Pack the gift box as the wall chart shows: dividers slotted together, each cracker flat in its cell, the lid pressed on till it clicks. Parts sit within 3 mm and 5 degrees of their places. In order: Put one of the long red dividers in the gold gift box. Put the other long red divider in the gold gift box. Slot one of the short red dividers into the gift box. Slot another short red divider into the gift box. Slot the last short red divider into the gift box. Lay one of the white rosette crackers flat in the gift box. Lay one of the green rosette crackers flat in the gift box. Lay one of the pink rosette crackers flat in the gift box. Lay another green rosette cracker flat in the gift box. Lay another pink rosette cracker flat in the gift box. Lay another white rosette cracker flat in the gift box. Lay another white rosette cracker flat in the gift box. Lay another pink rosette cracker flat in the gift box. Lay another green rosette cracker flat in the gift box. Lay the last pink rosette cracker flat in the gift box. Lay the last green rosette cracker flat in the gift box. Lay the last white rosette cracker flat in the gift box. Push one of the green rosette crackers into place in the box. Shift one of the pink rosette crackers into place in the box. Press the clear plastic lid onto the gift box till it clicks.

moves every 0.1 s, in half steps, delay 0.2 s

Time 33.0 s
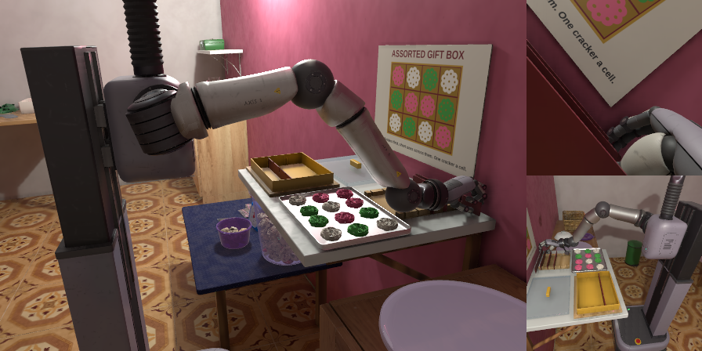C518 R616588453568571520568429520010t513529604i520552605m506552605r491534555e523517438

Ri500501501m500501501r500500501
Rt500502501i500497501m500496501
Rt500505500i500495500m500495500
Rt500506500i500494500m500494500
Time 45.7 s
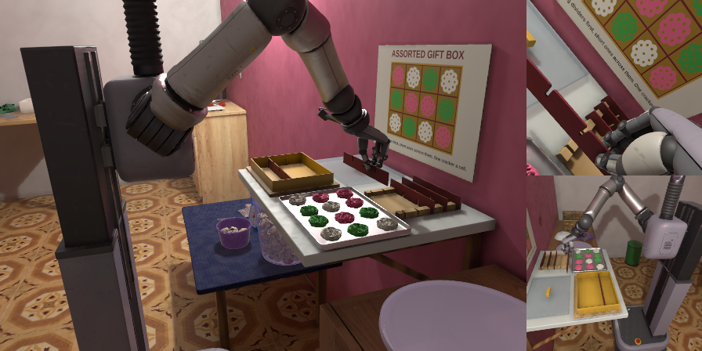C518 R563571479501600502596499529000t513534605i520545605m506545605r492535550e508484418

R403502602e486492573
R403502602504498497500
R405502598
R410506592
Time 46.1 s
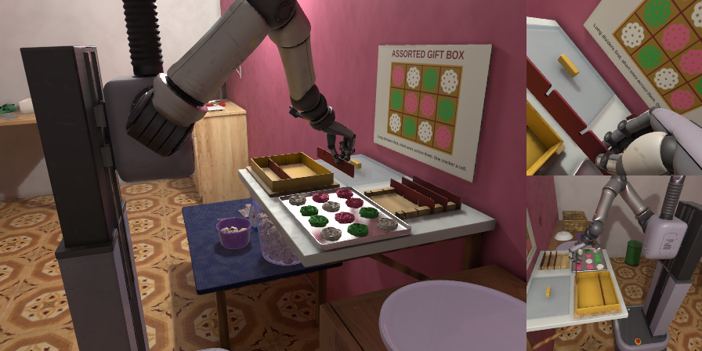C518 R545571498503600503596496529000t513534605i520545605m506545605r492535550e505481433

R422510582503498499500
R433516567
R449516553503498499500
R464512536
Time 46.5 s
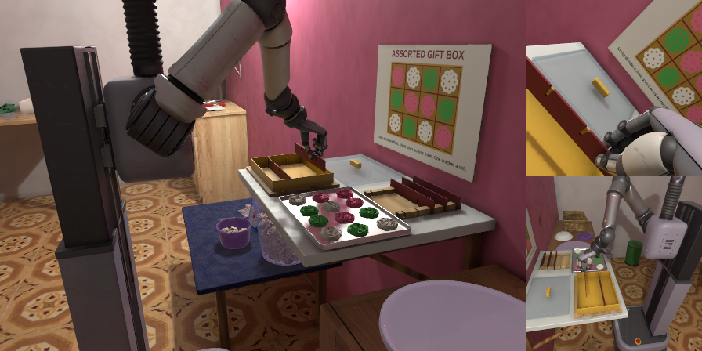C518 R531573513504600504595495530000t513534605i520545605m506545605r492535550e501481446

R480506522501500498500
hold
hold
hold
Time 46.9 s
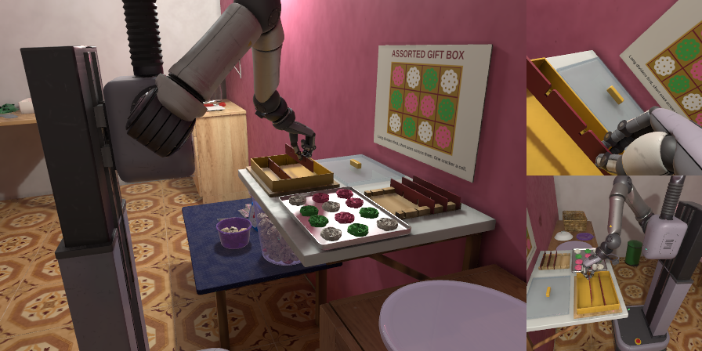C518 R526575517504600505595494530000t513534605i520545605m506545605r492535550e500482451

hold
hold
hold
R501500498
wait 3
R500500500497500501500t502507498m499497499
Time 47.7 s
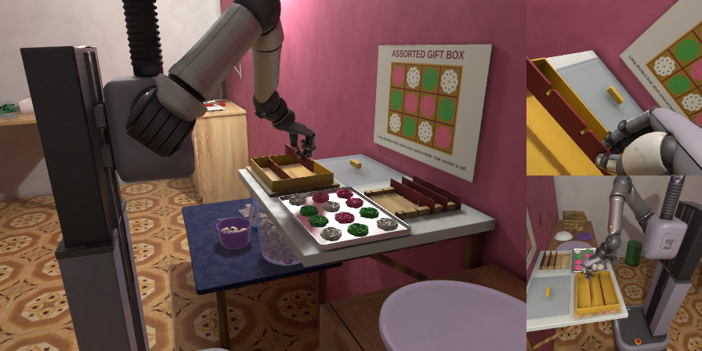C518 R527575517505600505595494530000t513534605i520545605m506545605r492535550e500482451

R500502500496500500500
R499504502494500499500
R498508504
R497508505
R497506505e506508505
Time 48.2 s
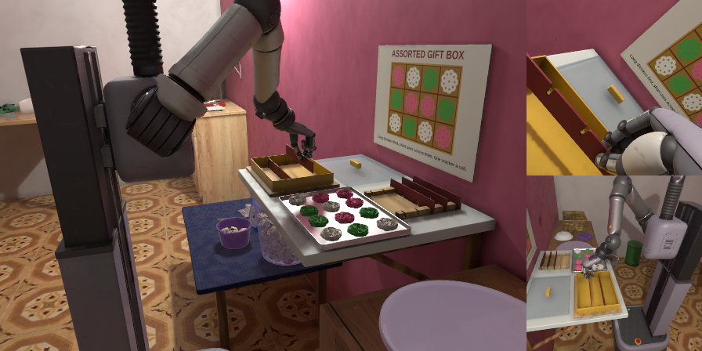C518 R527575517504600503595495530000t513534605i520545605m505545605r492535550e500482452

R497504505
hold
R499504502502500501500
R500506500504500502500
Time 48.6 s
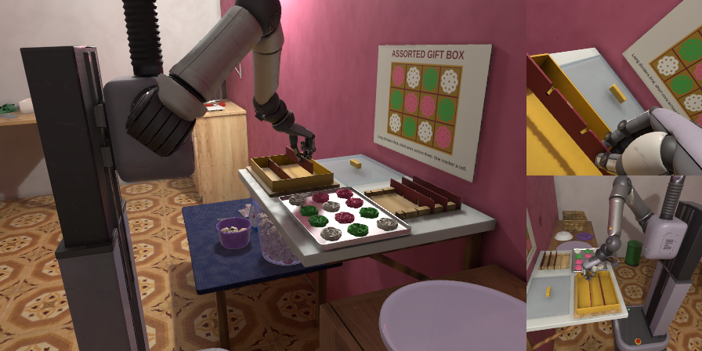C518 R526576518505600502595495530000t513534605i520545605m505545605r492535550e500484453

R498506499
R498506499
hold
hold
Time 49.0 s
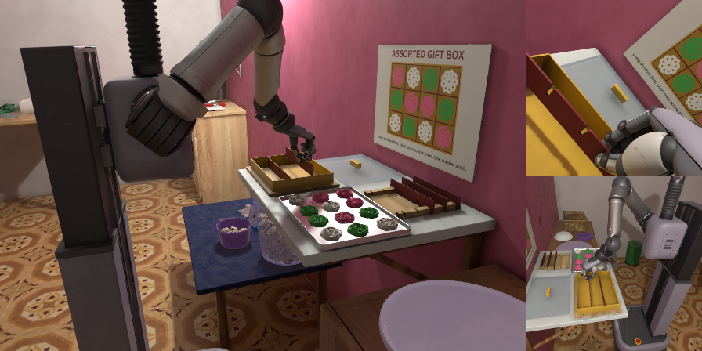C518 R526577518504600503595495530000t513534605i520545605m505545605r492535550e501484453

hold
R500502500496498498500
R500504500495496497500
R500506500495496497500
R499506502495498497500
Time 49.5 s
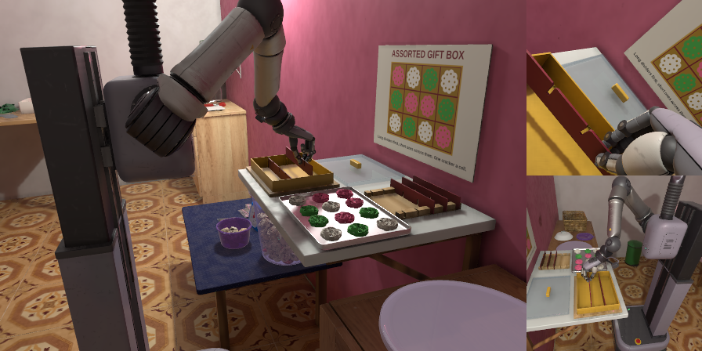C518 R526578518504600503595495531000t513534605i520545605m505545605r492535550e501484454

R499506502t500507498
R499506502
R500506500502500501500
R501508498504500502500
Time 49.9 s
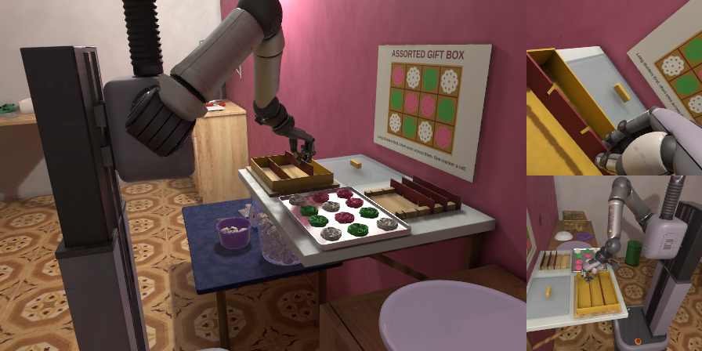C518 R526579518505600500594495532000t513534605i520545605m505545605r492535550e500485455

R499508497505500503500
R499506497505500503500
hold
hold
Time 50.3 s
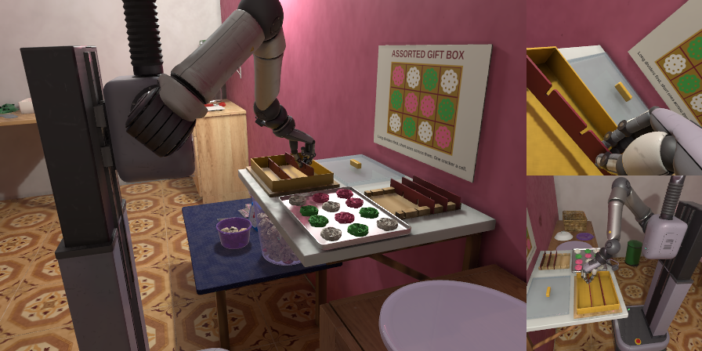C518 R526581518504600502595495532000t513534605i520545605m505545606r492535550e501486455

hold
R500496500504500502500
R500492500504500504500
R500490500
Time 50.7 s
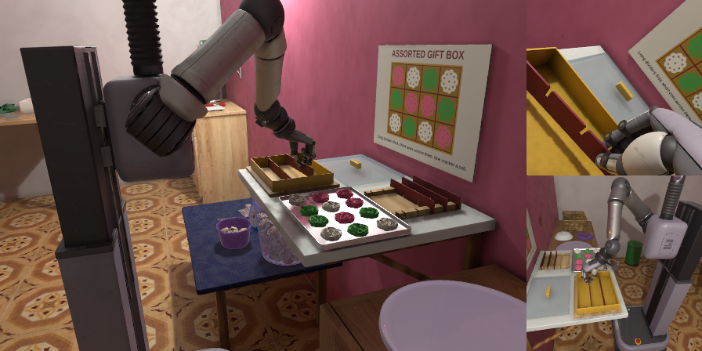C518 R526581518504600503595495532000t513534605i520545605m505545605r492535550e502486454

R500492500503502504500
hold
hold
hold
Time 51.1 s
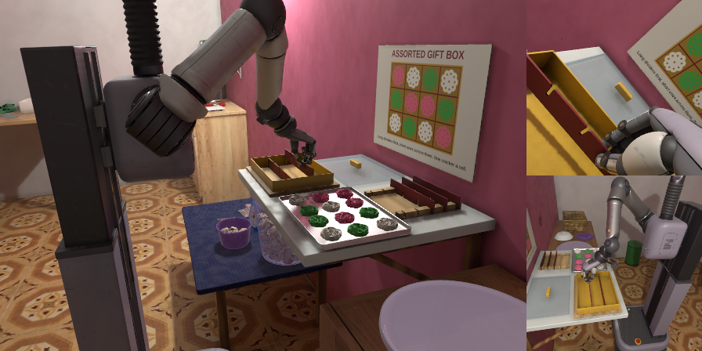C518 R527580518502600505595497532000t513534605i520545605m505545606r492535550e502485453

R497500501496500496500
R496500500492502494500
R496502500
R497504501499500497500
R500504500503500499500
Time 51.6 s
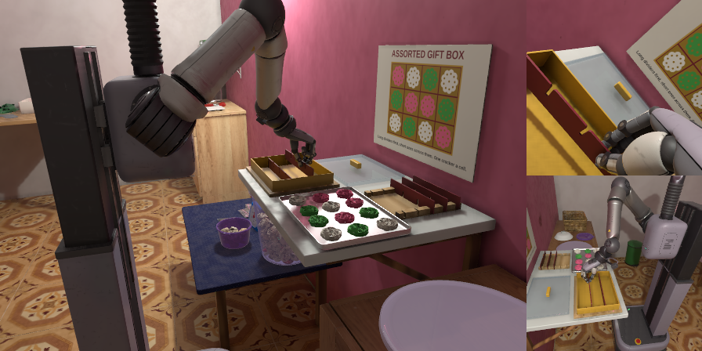C518 R526580518503600504595496531000t513534605i520545605m505545606r492535550e501485454

R501506498504500500500
hold
R498502499502500501500
hold
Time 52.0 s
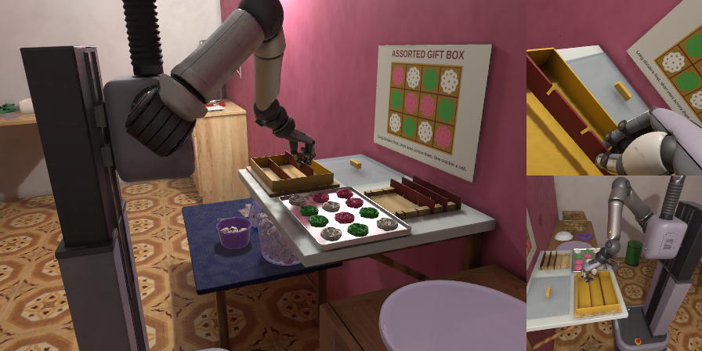C518 R526581518504600504595495531000t513534605i520545605m505545606r492535550e501485454

hold
hold
R500504500
R500510500
R498518499
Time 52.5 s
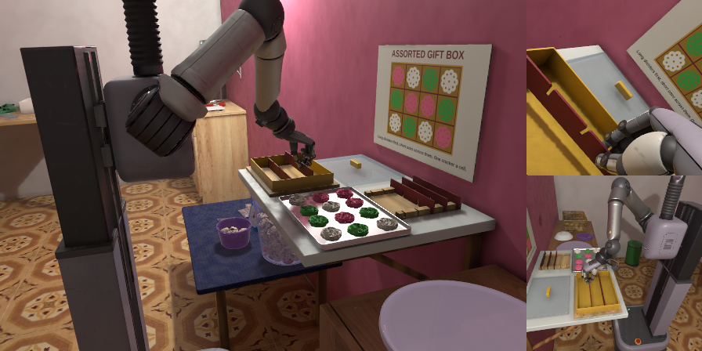C518 R526581518504600504595495531000t513534605i520545605m505545606r492535550e501485454

R497520501
R497518501
R500514500
R500510500
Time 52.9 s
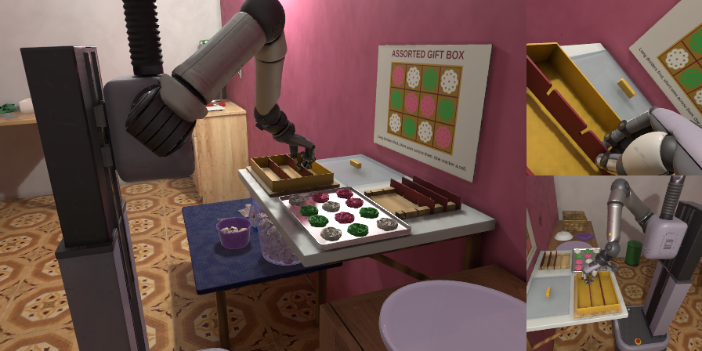C518 R526584518504600504595495531000t513534605i520545605m505545606r492535550e502487456

Rt500505498m500497499
Rt500502500i500499500m500499500
Rt500499500i500501500m500501500
Rt500498500i500502500m500502500
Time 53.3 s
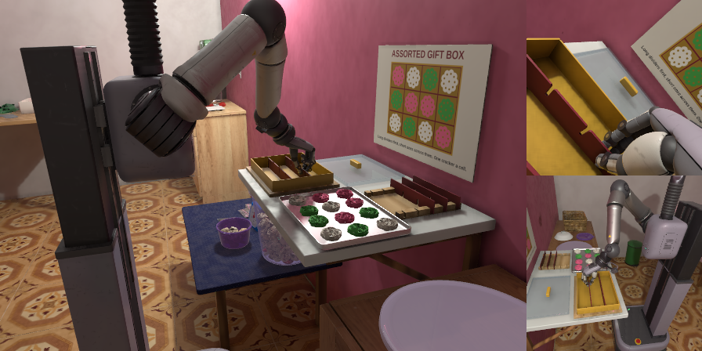C518 R526585518504600504595495531000t513534605i520545605m505545606r492535550e502488456

Rt500497500i500504500m500504500
Rt500496500i500505500m500505500
Rt500494500i500505500m500506500r500499502
Rr500499504
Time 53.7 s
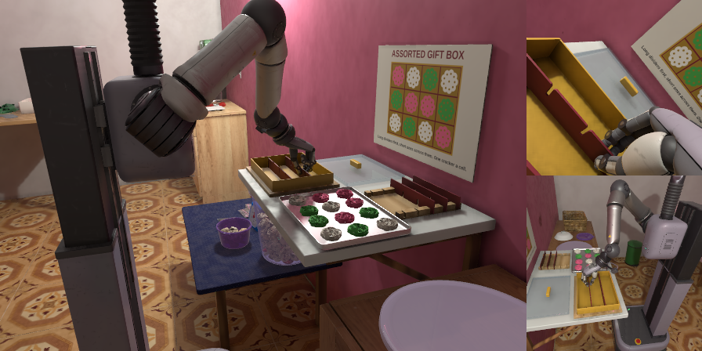C518 R526585518504600504595495531004t513531605i520548606m505548606r492535550e502488456

Rr500499504
Rr500500503
Rr500500502
hold
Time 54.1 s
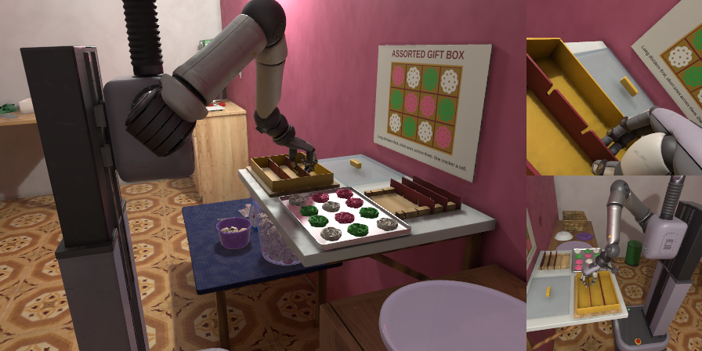C518 R526585518504600504595495531014t513526605i520552606m505553606r492534554e502488456

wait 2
R498478499
R501456498
R518438486
R537436469
R569454447499500502500e516480427
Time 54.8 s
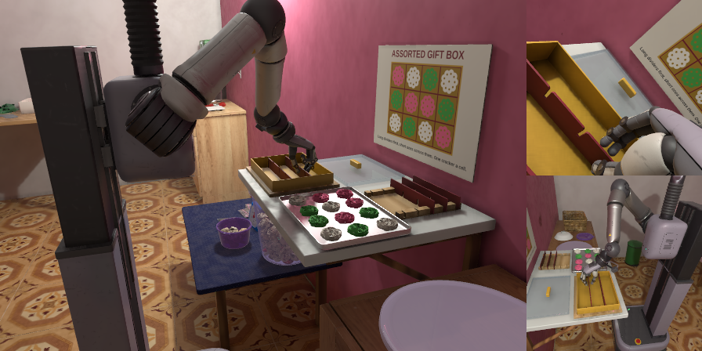C518 R526583518504600504595495531014t513526605i520552606m505553606r492534555e502486455

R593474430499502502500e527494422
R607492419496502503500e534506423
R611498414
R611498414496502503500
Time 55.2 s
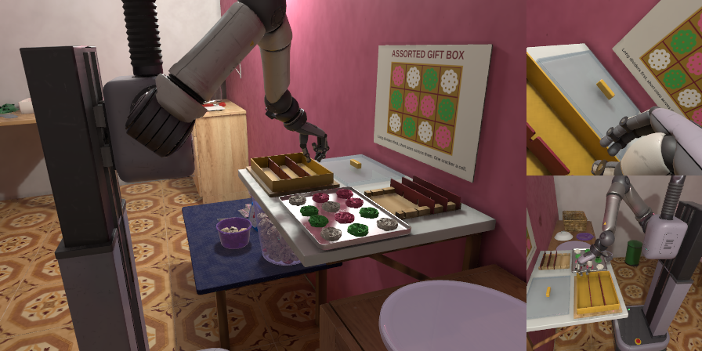C518 R538574509503600504595496530014t513526605i520552606m505553606r492534555e504482441

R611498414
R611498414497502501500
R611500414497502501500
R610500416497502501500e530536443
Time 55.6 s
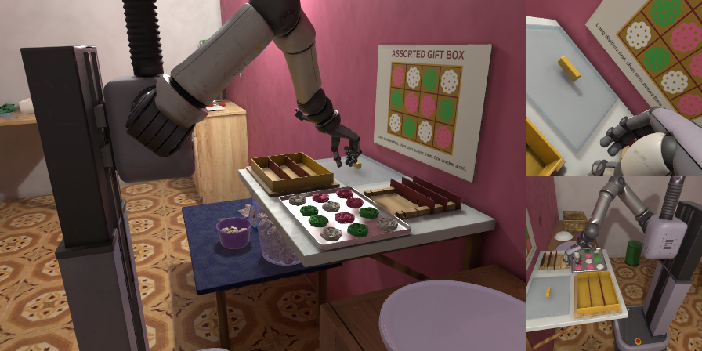C518 R555574496502600502595498530014t513526605i520552606m505553606r492534555e508484433

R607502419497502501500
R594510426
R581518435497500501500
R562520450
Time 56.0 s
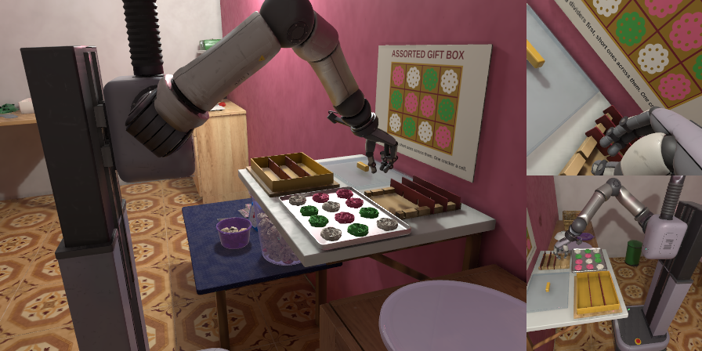C518 R576574480500600501596499529014t513526605i520552606m505553606r492534555e514491422

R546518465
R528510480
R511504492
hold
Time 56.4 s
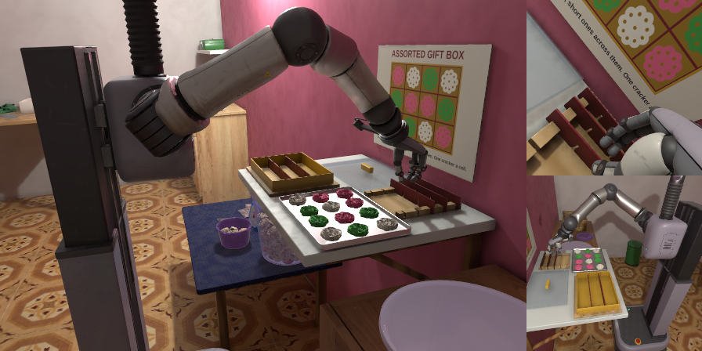C518 R586578472500600500596500529014t513526605i520552606m505553606r492534555e517497419

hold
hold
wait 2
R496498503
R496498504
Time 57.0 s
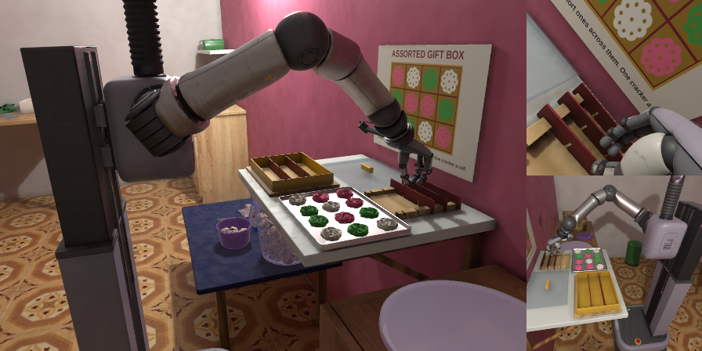C518 R587578471500600500596500529014t513526605i520552606m505553606r492534555e517498418

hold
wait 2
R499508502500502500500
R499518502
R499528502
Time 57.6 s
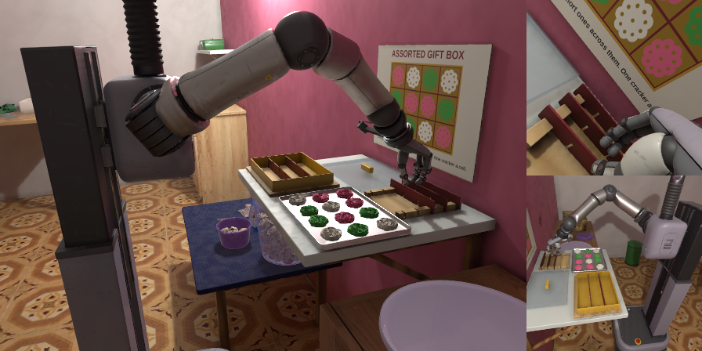C518 R587578471500600500596500529014t513526605i520552606m505553606r492534555e517497419

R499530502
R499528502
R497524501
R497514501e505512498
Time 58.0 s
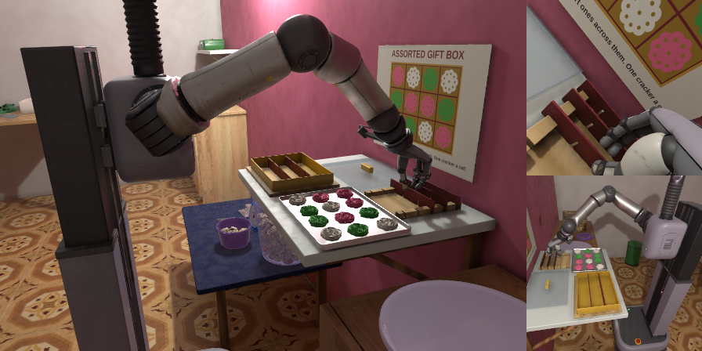C518 R587583471500600500596500528014t513526605i520552606m505553606r492534555e518499421

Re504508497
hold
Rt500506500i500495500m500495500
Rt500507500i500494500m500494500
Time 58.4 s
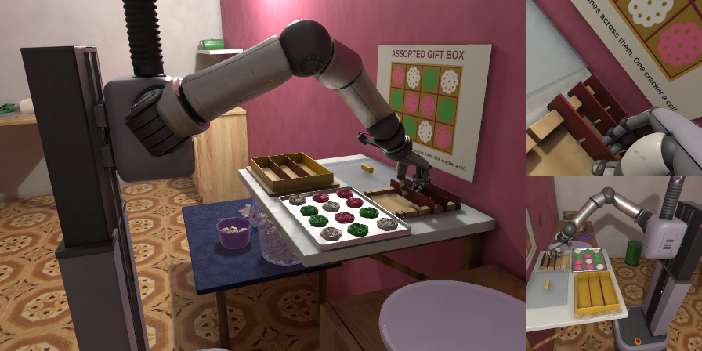C518 R587586471500600500596500528014t513526605i520552606m505553606r492534555e519501421

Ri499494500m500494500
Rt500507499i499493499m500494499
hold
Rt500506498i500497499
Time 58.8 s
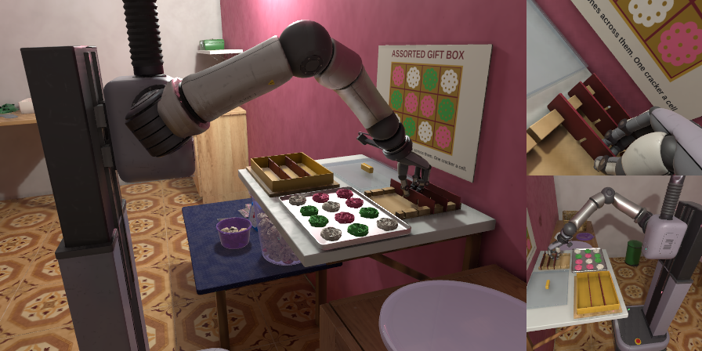C518 R587586471500600500596500528003t513532605i520547606m505548606r492534555e519501421

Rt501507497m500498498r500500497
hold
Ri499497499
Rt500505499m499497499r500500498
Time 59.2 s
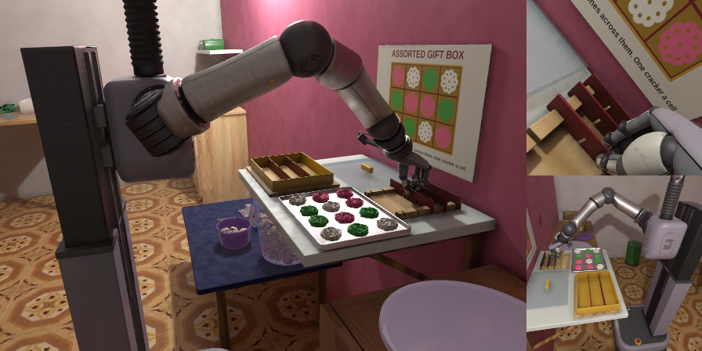C518 R587586471500600500596500528000t513534605i520545606m506546606r492534555e519501421

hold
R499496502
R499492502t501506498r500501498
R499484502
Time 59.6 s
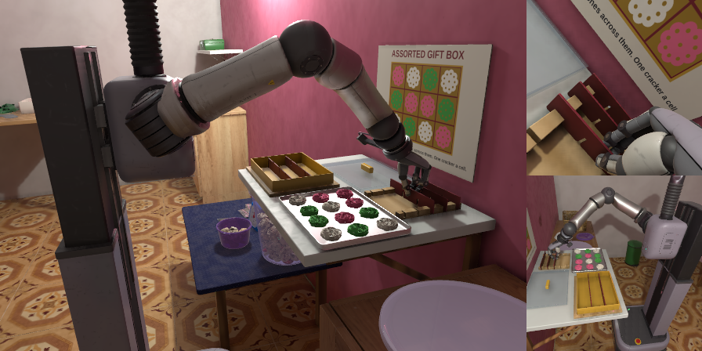C518 R587586471500600500596500528000t513534605i520545606m505546605r492534551e519501421

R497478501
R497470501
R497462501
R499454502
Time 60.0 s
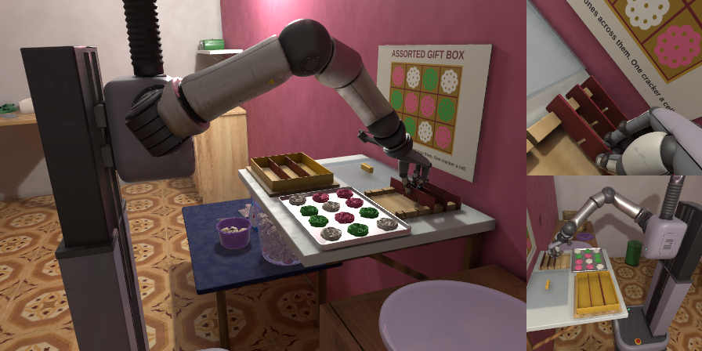C518 R587584471500600500596500528000t513534605i520545606m505546605r492535550e519500420

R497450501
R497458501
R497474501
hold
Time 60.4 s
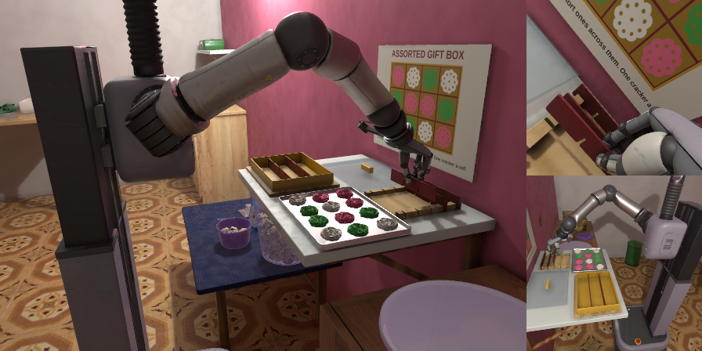C518 R587576471500600500596500528000t513534604i520545606m505546605r492535549e516496418

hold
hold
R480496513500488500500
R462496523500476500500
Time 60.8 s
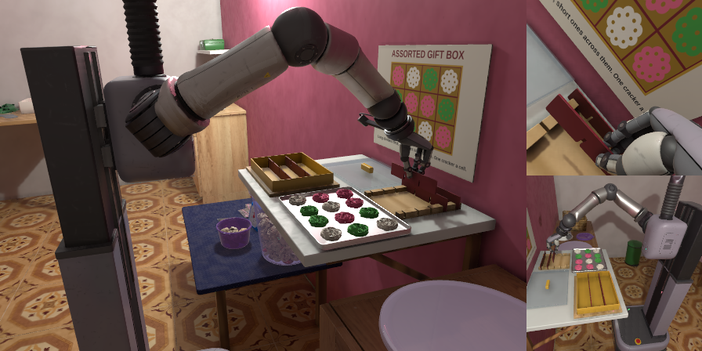C518 R587574471500600500596500528000t513534604i520545606m505546605r492535549e516496418

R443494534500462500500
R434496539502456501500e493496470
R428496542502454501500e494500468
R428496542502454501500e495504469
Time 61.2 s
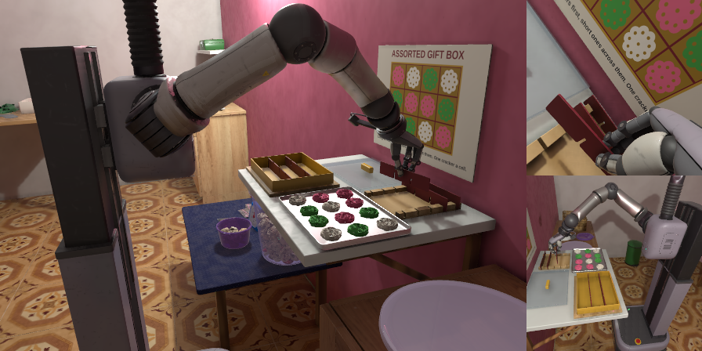C518 R581574475500600500591500541000t513534604i520545606m505546605r492535549e515495416

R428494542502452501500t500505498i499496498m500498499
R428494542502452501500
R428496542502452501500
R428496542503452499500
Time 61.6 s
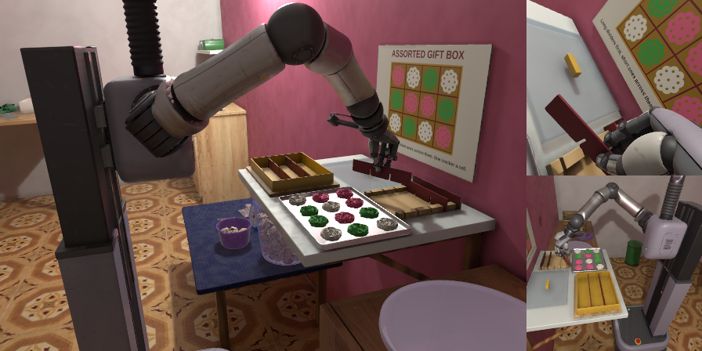C518 R568573483499600501574500567000t512534604i520545605m505546605r492535549e514495410

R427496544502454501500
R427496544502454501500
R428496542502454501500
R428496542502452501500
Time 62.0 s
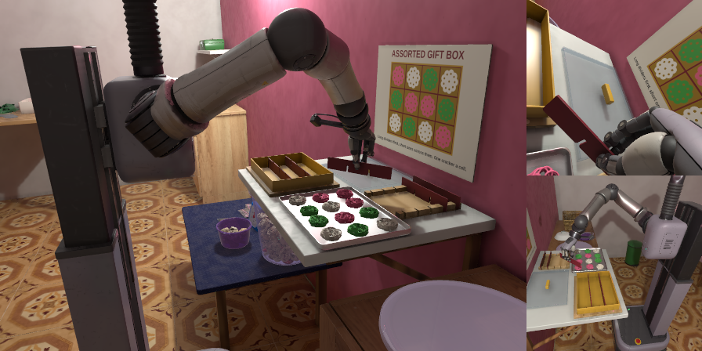C518 R558573489499600502556499583000t512533604i520544605m505546605r492535549e515497408

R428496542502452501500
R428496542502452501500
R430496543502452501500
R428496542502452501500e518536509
